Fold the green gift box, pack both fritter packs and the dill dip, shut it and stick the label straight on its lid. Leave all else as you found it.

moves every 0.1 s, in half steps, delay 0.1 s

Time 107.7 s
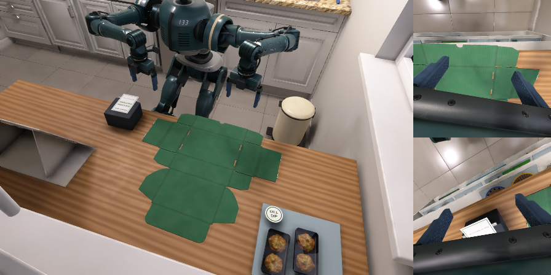C549 R433678483501600500586499449110e378633534 L538667449499600501586501449110e587629502

hold
R500496500 L500496500
R500488500e500488500 L500488500e500490500
R500478500e500478500 L500480500e500476500
R500468500e500466500 L500468500e500464500
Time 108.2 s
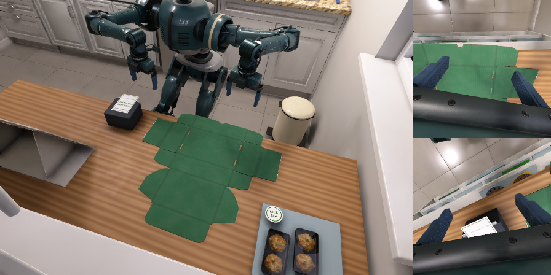C549 R433676483501600500586499449110e378632534 L538665448499600501586501449110e587629502

R500460500e500460500 L500458500e500460500
R500450500e500454500 L500450500e499460497
R500448500e502452501 L500450500e499460497
R500456500e500458500 L500456500e499462497
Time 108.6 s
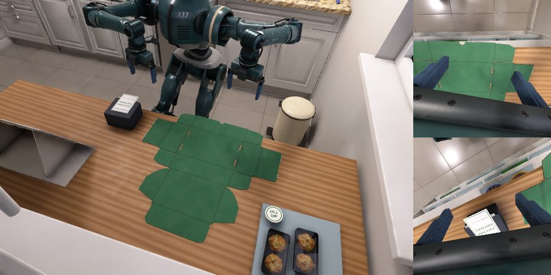C549 R433666483501600500586499449110e378624534 L538656449499600501586501449110e587620502

R500458500e500460500 L500458500e500460500
R500460500e500460500 L500460500e500458500
R500460500e500460500 L500460500e500458500
R500460500e500460500 L500458500e500460500
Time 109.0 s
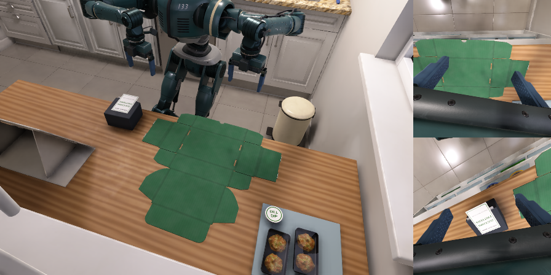C549 R433657483501600500586499449110e378615534 L538647449499600501586501449110e587612502

R500460500e500460500 L500458500e500460500
R500462500e500462500 L500462500e500460500
R500460500e500460500 L500460500e500460500
R500462500e500460500 L500462500e500462500
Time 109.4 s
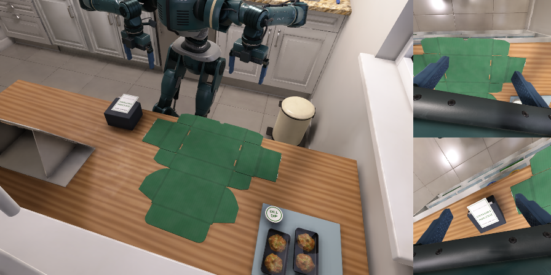C549 R433648483501600500586499449110e378606534 L538638449499600501586501449110e587603502

R500464500e500462500 L500464500e500462500
R500462500e500462500 L500464500e500462500
R500460500e500462500 L500462500e500460500
R500458500e500460500 L500458500e500460500
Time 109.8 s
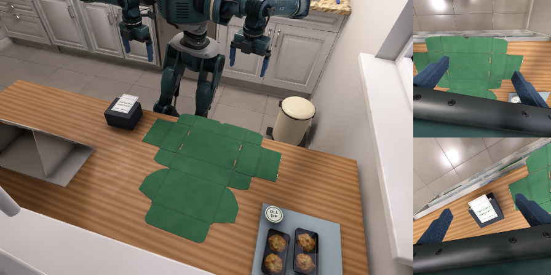C549 R433640483501600500586499449110e378598534 L538630449499600501586501449110e587595502

R500464500e500462500 L500462500e500460500
R500464500e500462500 L500464500e500460500
R500462500e500460500 L500460500e500460500
R500462500e500460500 L500462500e500460500
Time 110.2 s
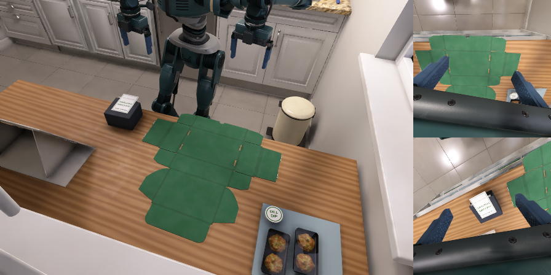C549 R433632483501600500586499449110e378590534 L538621449499600501586501449110e587586502

R500472500e498466499 L500472500e501458503
R500484500e498478499 L500484500e501470503
R500494500 Le501488503
hold
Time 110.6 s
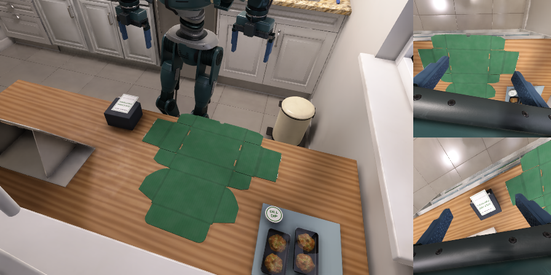C549 R433627483501600500586499449110e378582534 L538616449499600501586501449110e587578502

hold
hold
L500498500
hold
L499504497
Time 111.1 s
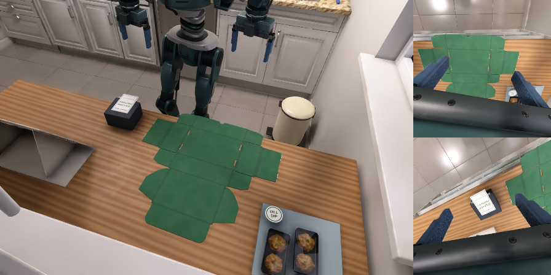C549 R433627483501600500586499449110e378582534 L538616449499600501586501449110e587578503

L496512492499496504500
L492522486500494506500e500518494
L489532479501492509500e499528487
L482542474500490511500e499538485
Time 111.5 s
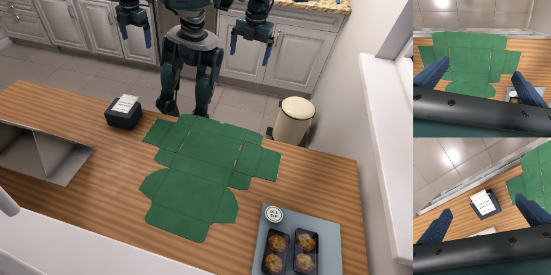C549 R433627483501600500586499449110e378583534 L537619447496600500587504451110e587580502

L475552469498488512500e496540482
L466560466499488515500e491546473
L457566461499488515500e485548471
L445572458497490514500e479550465
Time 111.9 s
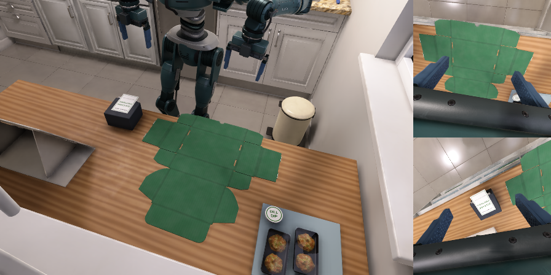C549 R433627483501600500586499449110e378582534 L531631440486599500590512459110e586589497

Re499500502 L434576461498490512500e472548460
L423574461497492509500e465542455
L410570461495494509500e458536453
L405566463493498508500e448532449
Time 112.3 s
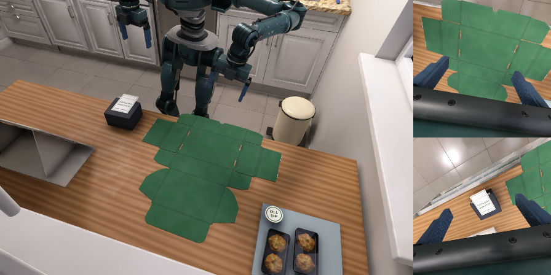C549 R433627483501600500586499449110e378583534 L516647431478598497592519465110e580599489

L400560465490500505500e444526450
L397554468487502501500e440516450
L396544470485504501500e435504451
L402534472483506500500e434498454
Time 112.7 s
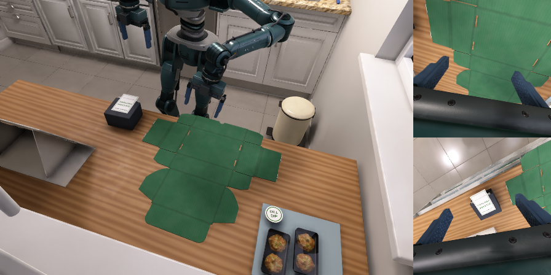C549 R433627483501600500586499449110e378583534 L494659424476597490591519463110e567605478

L410524473481508499500e436490459
L420516475480508497500e438482465
L428510476478508496500e443482470
L436504477480510497500e449482477
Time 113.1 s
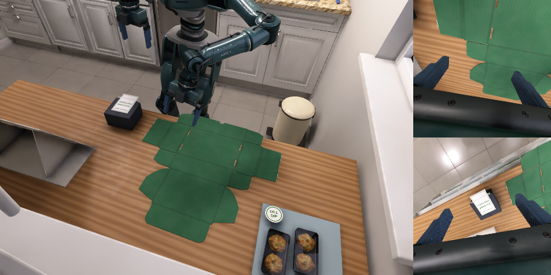C549 R433627483501600500586499449110e378582534 L476664418477595478589512457110e554603469

L446500478482510498500e456480482
L458496480484508496500e459474483
L468496484486506497500e468478488
L477494487488504498500e476486491
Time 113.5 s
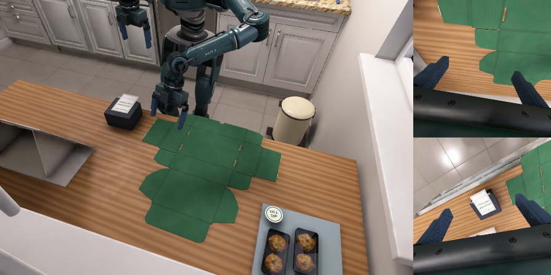C549 R433627483501600500586499449110e378583534 L465665413478592468587503450110e543598464

L486496493492502499500e488492498
L494500498e492494497
L498498499e496492499
Le498502499
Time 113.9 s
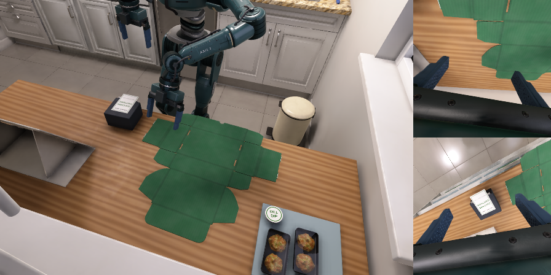C549 R433627483501600500586499449110e378582534 L463664412478591464586500449110e540596463

hold
hold
B500501501
B500504503
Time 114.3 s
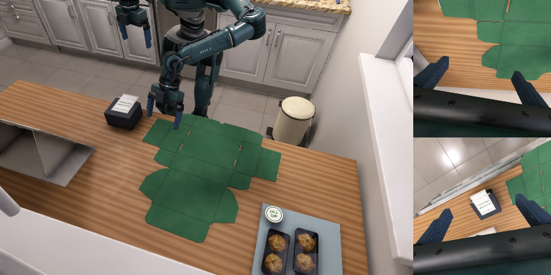C549 R433627483501600500586499449110e378583534 L462664412478591464586500449110e540596463

B501509505
B501514508
B501519511
B502523513
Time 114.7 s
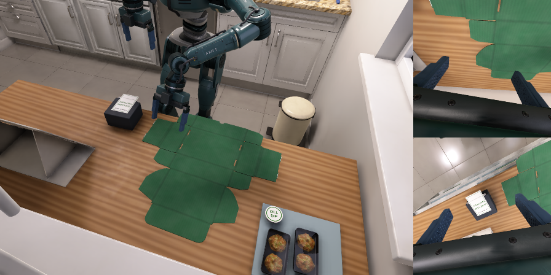C549 R438627480501600500587499450110e381583530 L469664409479591463587500451110e544596462

B502527515
B502530518
B502533520
B502535521
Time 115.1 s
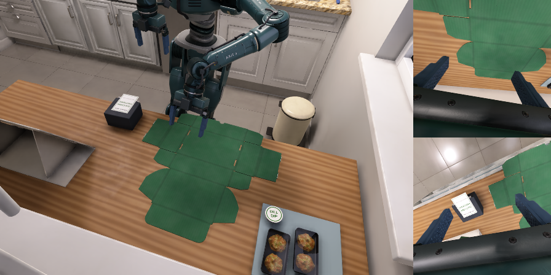C549 R453627471501600500589499455110e393583520 L487664402481591462589500455110e559596459

B502537521
B502537522
B502538522
B502538522
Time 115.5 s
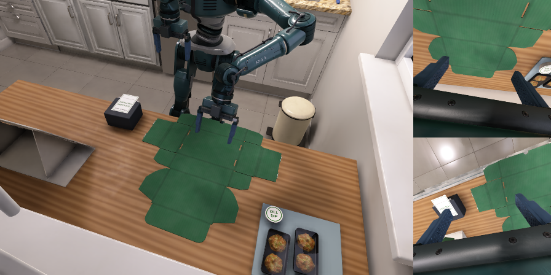C549 R473627461501600500592499460110e410583506 L512664394483591461592500461110e579596456

B502537521
B502535521
B502533520
L500500500 B502530518
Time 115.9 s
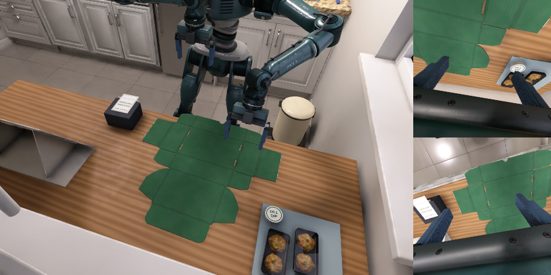C549 R494627453501600500594499466110e428583493 L536664388486591460594500467110e600596454

B502527516
B502523514
B502519511
B501515509
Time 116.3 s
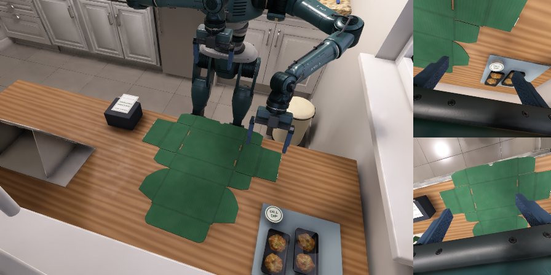C549 R509627447501600500596499471110e442583484 L554664385487591460596500471110e616596453

B501510506
B500505503
hold
hold
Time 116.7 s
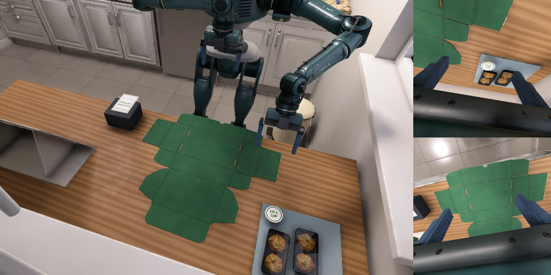C549 R514627446501600500596499472110e447583481 L560664384488591460596500472110e622596453

hold
hold
R498502499500500500460 L500502500500500500460
R481516493497500501460 L499510497500500500460
